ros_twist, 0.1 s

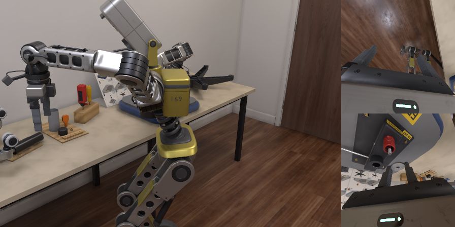R -96 -700 855, 48 1 -88, -3 100 0, 34. L 388 382 1086, 0 0 -100, 0 -100 0, 110. Base. Camera 107 1427 1528, -10 -92 -38, -99 10 2

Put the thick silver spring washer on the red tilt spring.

right_twist: {linear: {x: -0.029, y: -0.028, z: -0.053}, angular: {x: 0.01, y: 0.00, z: -0.10}}
right_gripper: {position: 0.024}
left_twist: {linear: {x: 0.000, y: 0.000, z: 0.000}, angular: {x: 0.00, y: 0.00, z: 0.00}}
left_gripper: {position: 0.110}
cmd_vel: {linear: {x: 0.000, y: 0.000}, angular: {z: 0.00}}
